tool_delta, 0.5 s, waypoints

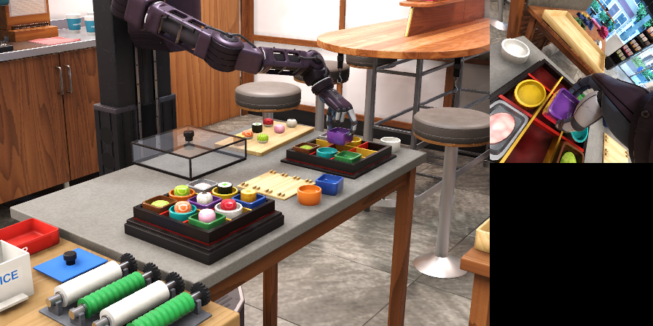R 264 518 1820, 0 100 0, 78 0 -63, 54, tips 13 7 105, 20 73 105, 6 73 105, -9 35 47, -18 35 43. Base. Camera 607, 0 32 95, 100 1 0

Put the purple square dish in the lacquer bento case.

R498500533500500499485t501512499i500494500m500494499r500500500l500500500 B500500500
